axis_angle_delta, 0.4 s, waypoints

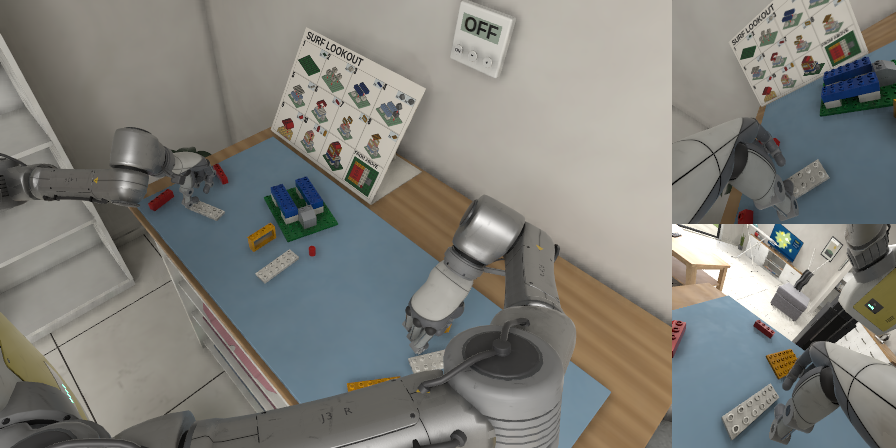R 588 -315 872, 0 0 -100, -99 14 0, 11, tips 16 31 122, 18 70 124, 7 47 80, -11 44 71. L 551 298 857, 1 0 -100, -96 -28 -1, 11, tips 16 -31 122, 18 -70 124, 7 -47 80, -11 -44 72. Base. Camera 182 -453 1585, 51 46 -73, 66 -75 0

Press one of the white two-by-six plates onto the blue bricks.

right position: 0.1 -0.5 -0.2; rotation: 0.01 0.01 -1.00 26.2; gripper: 1.1; thumb: 0.0 0.0 0.0; index: 0.0 0.0 0.0; middle: 0.0 0.0 0.0; ring: 0.0 0.0 0.0
left position: 0.0 0.0 0.0; gripper: 1.1; thumb: 0.0 0.0 0.0; index: 0.0 0.0 0.0; middle: 0.0 0.0 0.1; ring: 0.0 0.0 0.0
base: 0.0 0.0 0.0
